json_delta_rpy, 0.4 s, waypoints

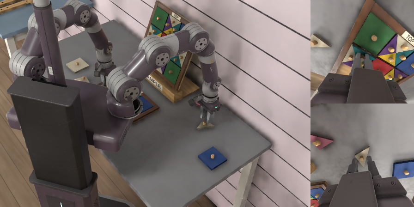R 349 -466 54, 1 0 -100, -61 -79 -1, 32. L 435 44 54, -1 0 -100, -25 -97 0, 13. Base. Camera -965 -590 1389, 69 19 -69, 28 -96 1

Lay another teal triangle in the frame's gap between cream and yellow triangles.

{"right": {"position": {"x": 0.5, "y": 2.1, "z": -1.7}, "rotation": {"roll": 0.0, "pitch": 0.0, "yaw": 0.1}}, "left": {"position": {"x": -0.3, "y": 1.4, "z": -0.8}, "grip": 0.00}, "base": {"forward": 0.0, "left": -0.1, "turn_left": 0.0}}
